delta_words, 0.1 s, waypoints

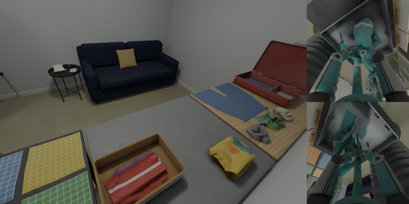R -1057 491 -21, 13 99 8, -64 2 77, 0, tips 0 -6 147, 7 4 148, -8 4 148. L -936 491 48, -12 99 -7, 53 0 -85, 2, tips 0 6 147, 8 -6 148, -8 -7 148. Base. Camera 1492, 5 61 79, 100 -8 0

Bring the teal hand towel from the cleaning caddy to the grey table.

R down 1 tipaway 0 open 50t500531476i462478463m540477460 L down 1 tipaway 0 open 45t500468476i463523462m537523462 B500500500
